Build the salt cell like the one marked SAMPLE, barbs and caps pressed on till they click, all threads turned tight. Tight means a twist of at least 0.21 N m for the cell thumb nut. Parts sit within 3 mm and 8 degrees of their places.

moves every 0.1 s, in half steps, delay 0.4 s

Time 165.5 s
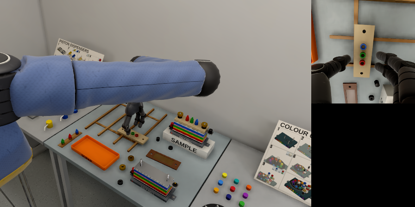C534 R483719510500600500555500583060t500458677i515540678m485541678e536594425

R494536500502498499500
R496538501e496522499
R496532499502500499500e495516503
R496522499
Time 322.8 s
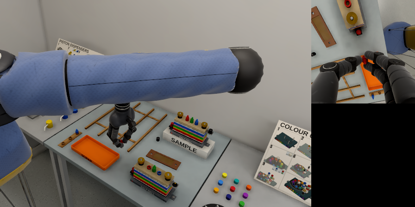C534 R476694455500600502419501441003t500486676i515512678m485512678e550569392

R573522451501498498500e500514401
R551530466e499516434
R523536483
R505528497
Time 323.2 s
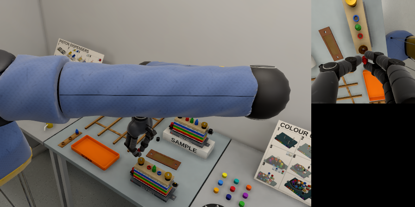C534 R495694442501600503423503436003t500486676i515512678m485512678e553568365

R498516499
R496506499
hold
hold
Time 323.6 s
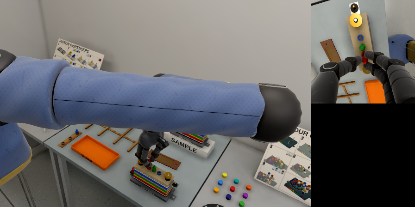C534 R505701436501600502423503436003t500486676i515512678m485512678e553571351

hold
hold
hold
hold
